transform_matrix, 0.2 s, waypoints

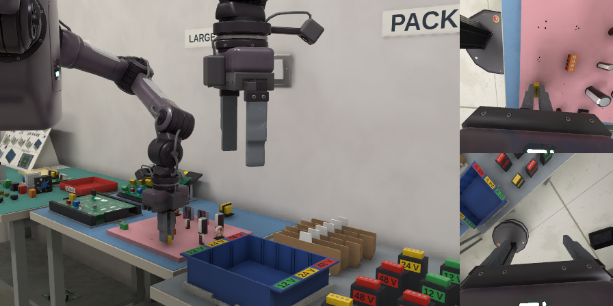R 389 -425 321, 0 0 -100, 0 -100 0, 110. L 358 140 23, 0 0 -100, 84 54 0, 9. Base. Camera 230 -999 409, 24 96 -16, 97 -24 0
right matrix: 1.000 0.000 -0.002 0.389 0.000 -1.000 0.002 -0.425 -0.002 -0.002 -1.000 0.321; gripper: 0.110
left matrix: -0.543 0.840 -0.004 0.358 0.840 0.543 -0.002 0.140 0.000 -0.004 -1.000 0.023; gripper: 0.009
base: 0.000 0.000 0.000

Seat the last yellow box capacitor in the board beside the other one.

right matrix: 1.000 0.000 -0.001 0.389 0.000 -1.000 0.000 -0.425 -0.001 0.000 -1.000 0.322
left matrix: -0.572 0.820 0.003 0.353 0.820 0.572 -0.005 0.148 -0.006 -0.001 -1.000 0.048; gripper: 0.006
